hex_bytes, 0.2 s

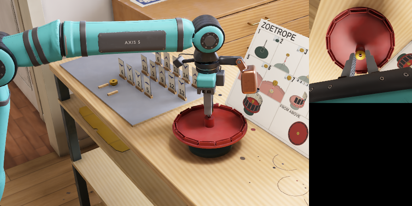R 94 758 1250, 0 100 0, 21 0 98, 25. Camera 888, -4 51 86, 100 8 0

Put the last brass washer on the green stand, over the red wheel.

7FB7FE840800800800FF2
